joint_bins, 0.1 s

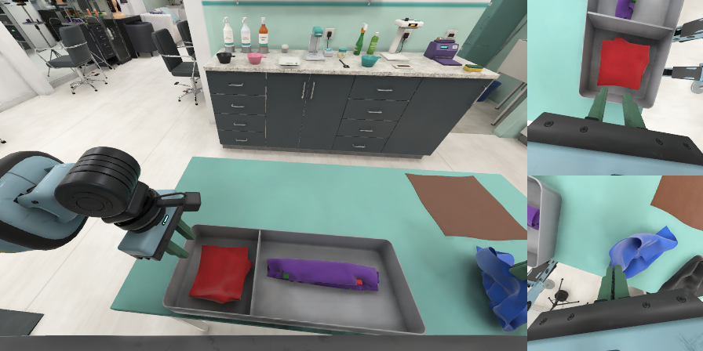R joints 106 105 -82 128 -89 88 -7, 295 -488 968, 2 0 -100, 50 -86 1, 2. L joints 92 53 -67 137 85 -91 -17, 350 164 961, 3 -21 -98, -99 13 -6, 28. Torso joints 435. Base. Head 0 46. Camera 179 0 1347, 70 0 -72, 0 -100 0

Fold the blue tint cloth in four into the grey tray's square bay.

132 123 139 125 133 139 118 7 129 128 129 124 130 127 124 65 128 128 128 128 128 128
